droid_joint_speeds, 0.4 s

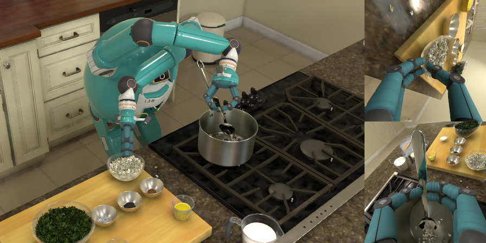R joints 156 35 -120 74 -89 94 31, 633 -155 1157, 48 -65 -59, -86 -47 -18, 5, tips 0 -13 130, 12 9 130, -12 9 131. L joints 145 -13 -92 47 -98 52 65, 464 -408 997, 57 -45 -68, 53 -43 73, 0, tips 0 9 145, 12 -8 146, -12 -8 146. Torso joints 404. Camera 1562 -1239 2108, -58 57 -58, 67 74 6

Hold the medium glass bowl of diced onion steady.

[0.00, 0.00, 0.00, 0.00, 0.00, 0.00, 0.00, 1.00, 0.000, 0.000, 0.000, 0.000, 0.000, 0.000, 0.000, 0.000, 0.000, 0.00, 0.00, 0.00, 0.00, 0.00, 0.00, 0.00, 1.00, 0.000, 0.000, 0.000, 0.000, 0.000, 0.000, 0.000, 0.000, 0.000, 0.000]
